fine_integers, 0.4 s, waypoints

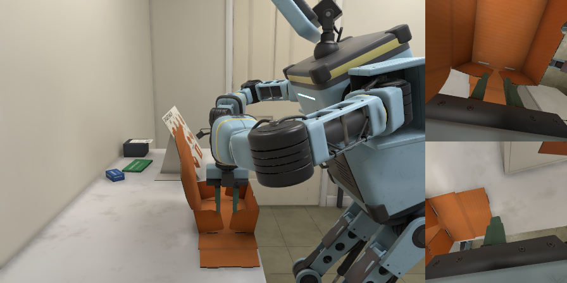R 411 -263 827, 0 3 -100, 0 -100 -3, 0. L 406 142 844, 1 -1 -100, -100 0 -1, 34. Base. Camera 446 951 1223, 0 -97 -23, -100 0 -1
41069,-26308,82676,-31123,-70,-32,0,40597,14156,84381,-22181,22207,-156,3441,0,0,0

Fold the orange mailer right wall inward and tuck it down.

41179,-26446,79638,-31292,1026,-49,19,40428,14249,83572,-22230,22240,-30,3521,-2,3,1
